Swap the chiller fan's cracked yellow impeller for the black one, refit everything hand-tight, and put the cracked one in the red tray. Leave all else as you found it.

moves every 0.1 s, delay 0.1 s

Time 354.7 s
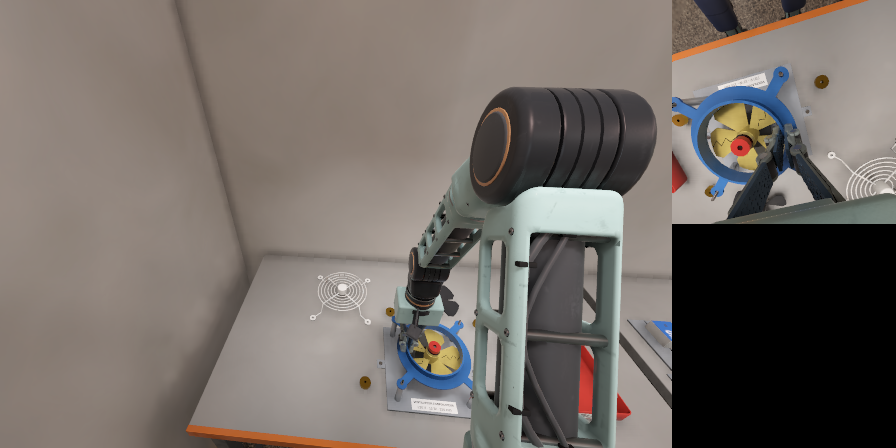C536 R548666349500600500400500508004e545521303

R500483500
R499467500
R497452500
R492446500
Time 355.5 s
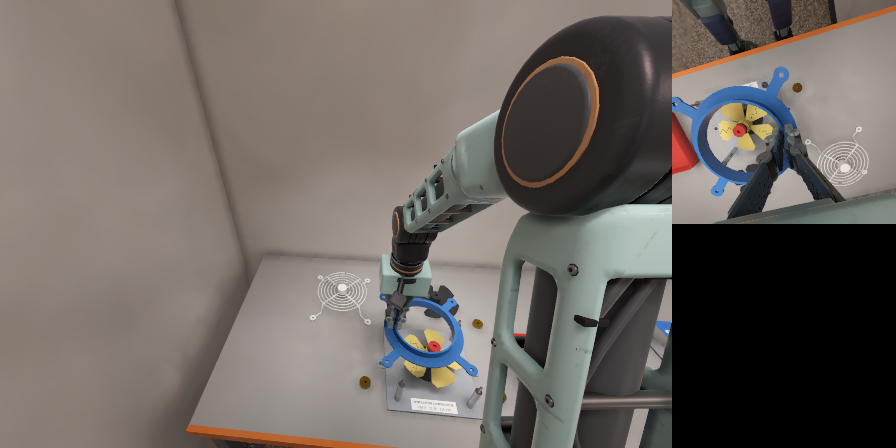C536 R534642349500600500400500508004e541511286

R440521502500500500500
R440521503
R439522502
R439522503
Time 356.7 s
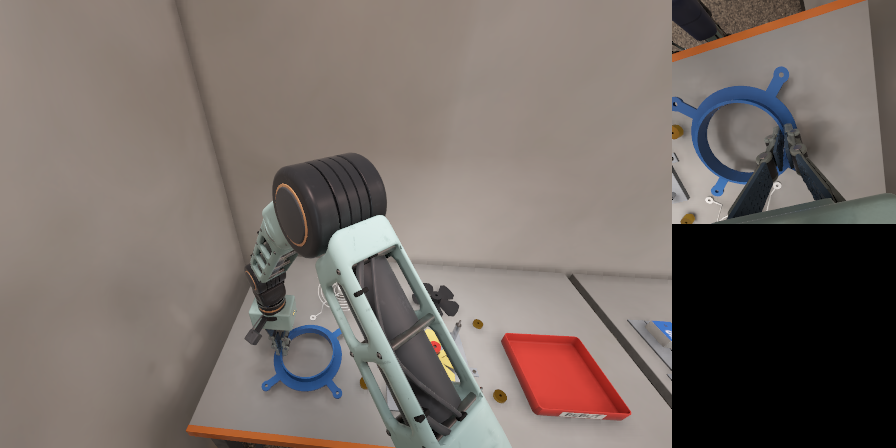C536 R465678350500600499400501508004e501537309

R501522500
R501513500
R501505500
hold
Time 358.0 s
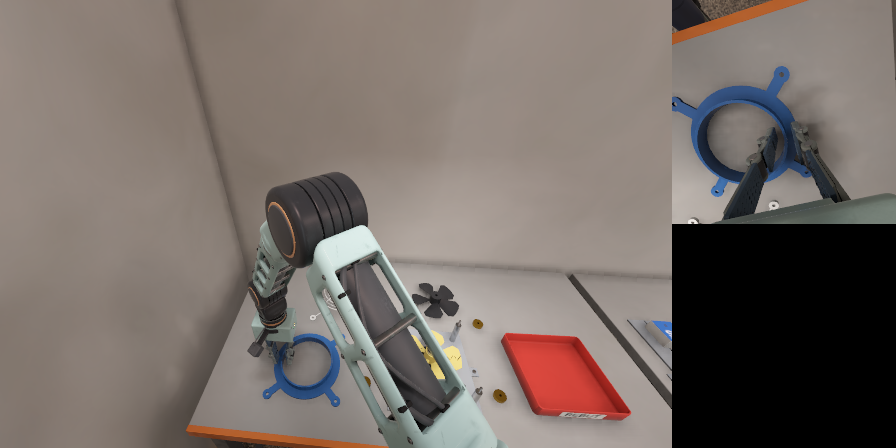C536 R465687350500600500400500508026e498545313

R508467500500519500513
R523462499500535499500
R537467499500544499500
R548477498500548500500
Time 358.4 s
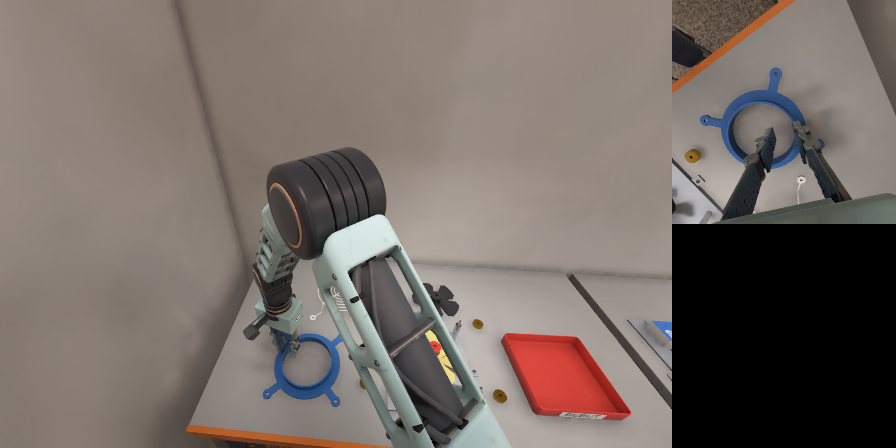C536 R471673350500600500411500545037e501535307

R555485497500548500500
R558488497500548500500
R557488497500547499500
R557488497499547499500
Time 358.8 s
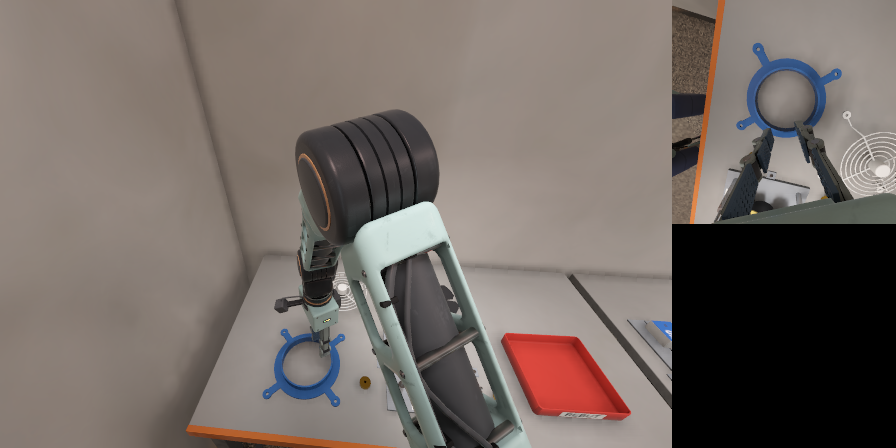C536 R495666350499600500463499593039e509525300

R557488497499547499500
R557488497500547499500
R557488497500548499500
R557488498500547499500
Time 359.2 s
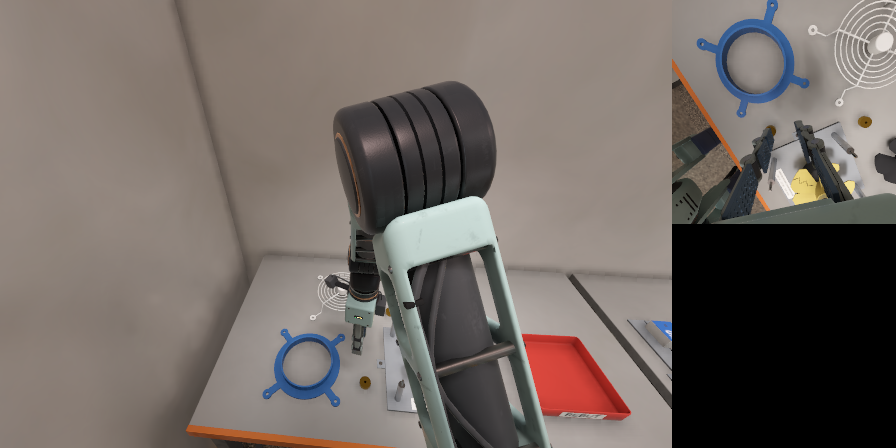C536 R520660349499600500533500594039e516520297

R558489498500547499500
R556489497500547499500
R555489497500547499500
R554490498499547499500
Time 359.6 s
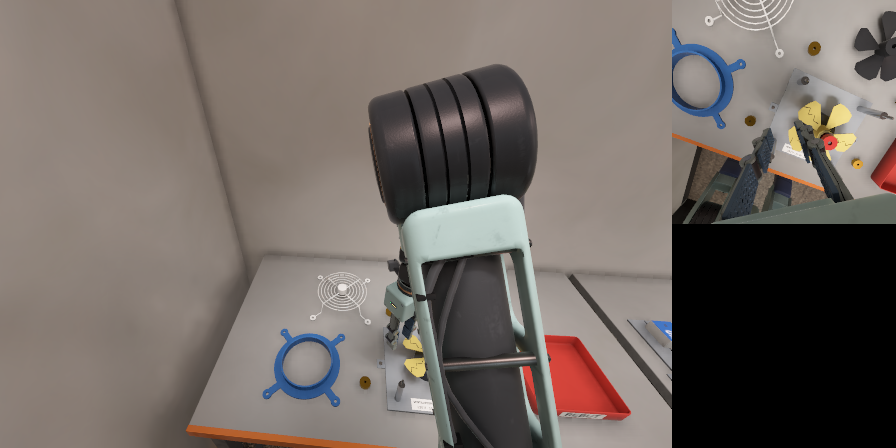C536 R545655348499600500587500548039e522518296

R548496498499548499500
R537506498500547499500
R524513499500542499500
R511515500500533499500
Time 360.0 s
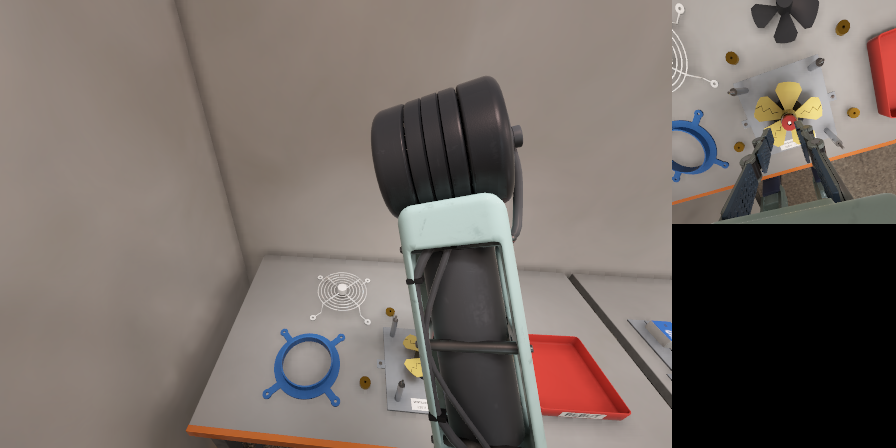C536 R564655348499600500598501479039e524521301

R502512500500520499500
R500505499500509499500
R500501500
hold
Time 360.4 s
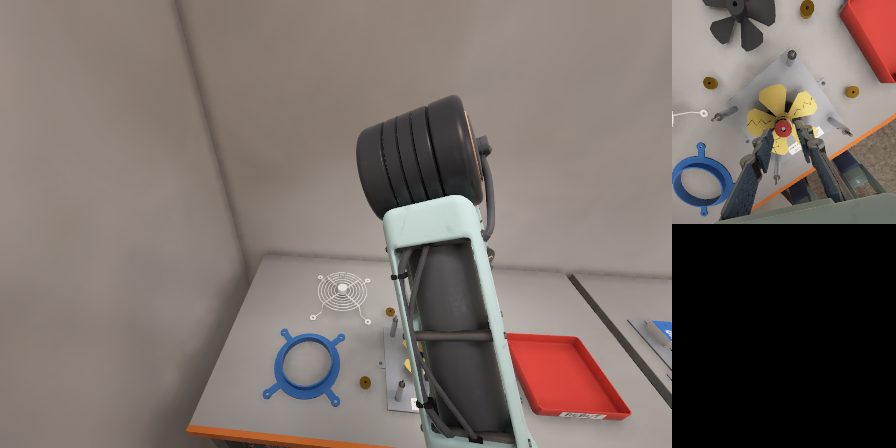C536 R566659347500600500589500454039e522525306

hold
hold
R500506500
R500511500
R500511500
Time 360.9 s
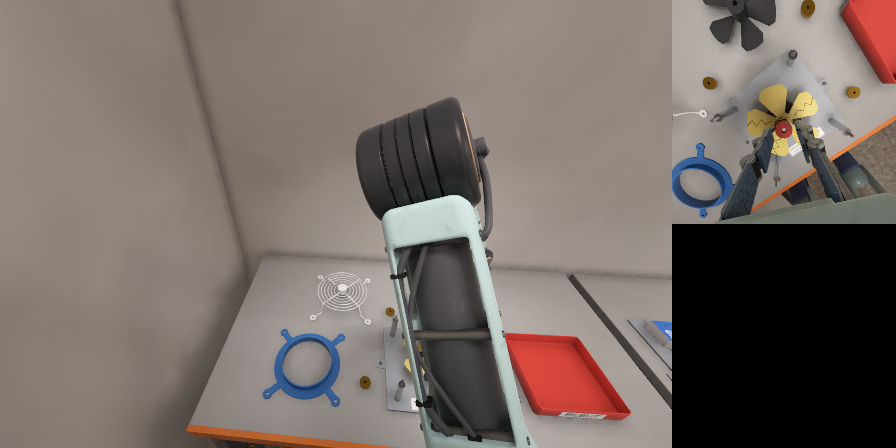C536 R565661348500600500589500454039e522526307

R500507500500500500481
R500503500
hold
hold
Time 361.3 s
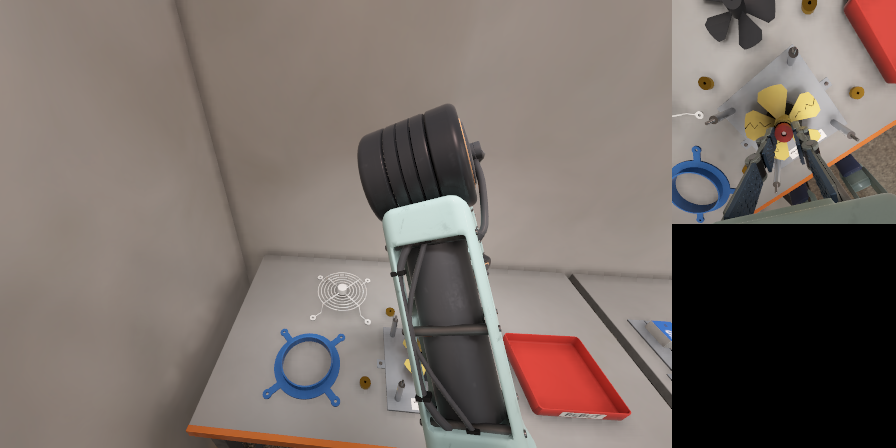C536 R565664348500600500589500454027e522527309

hold
R500500500500500500492
R500500500500496500500
R500500500500475500500
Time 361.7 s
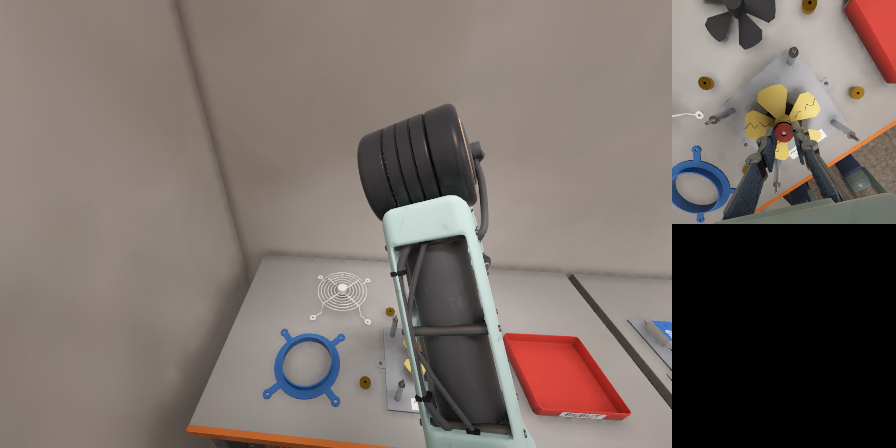C536 R565664348500600500589500455027e522527309

R500500500500452500500
R500500500500441501500
R500500500500440501500
R500500500500441501500
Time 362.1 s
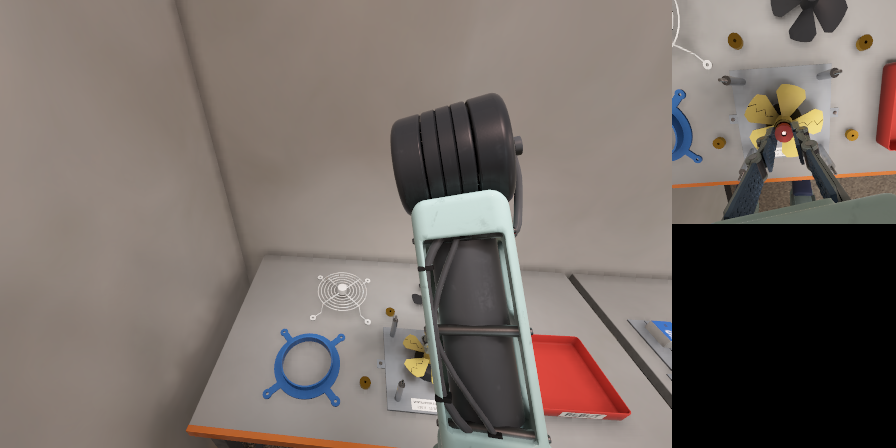C536 R565664348500600500597500523027e529525307

R500500500499441501500
R500500500499440501500
R500500500499441501500
R500500500499441501500
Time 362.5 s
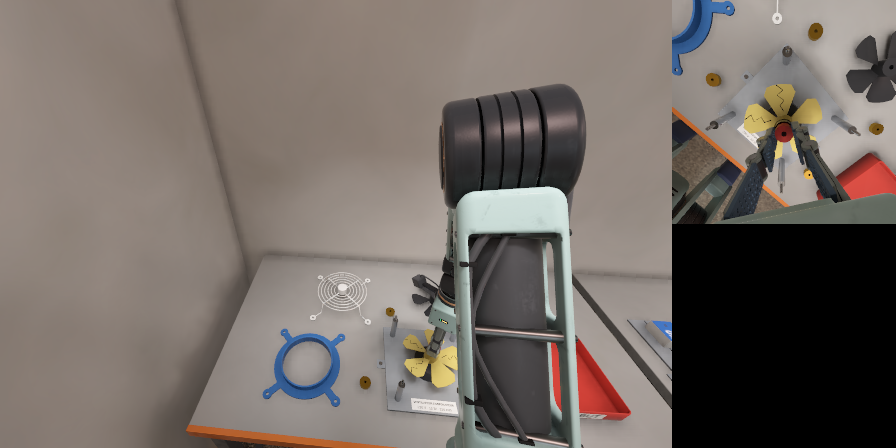C536 R565663348501600500543499590027e537522305

R500500500499441501500
R500501500499440501500
R500501500499440501500
R500501500498441501500
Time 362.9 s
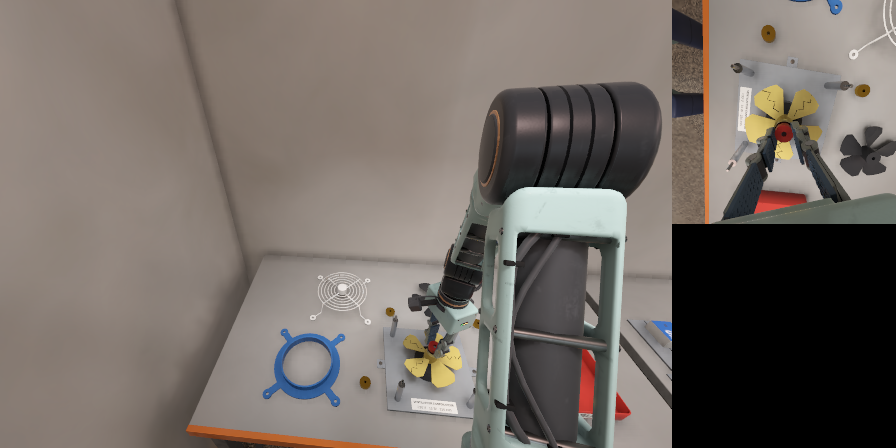C536 R565663348501600501456499590027e546520303

R500501500498440500500
R500501500499441500500
R500501500499441500500
R500501500499441500500
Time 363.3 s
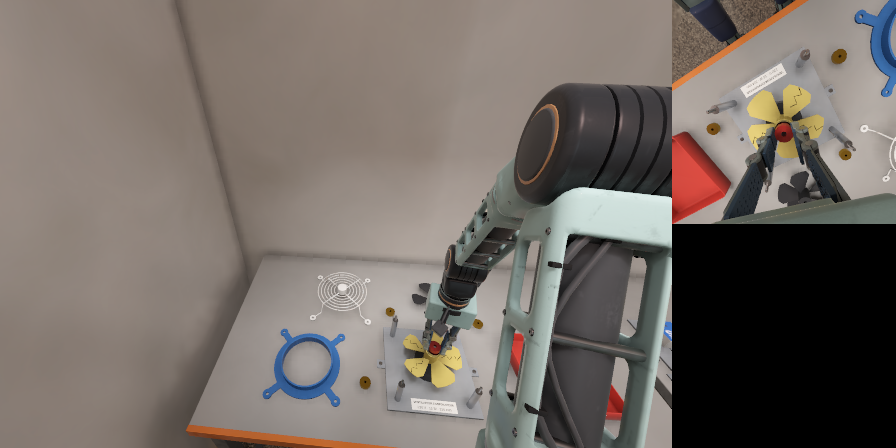C536 R565663348500600500402500522027e554520301

R500501500499440500500
R500501500499440500500e522503495
R500501500499441500500
R500501500499441500500
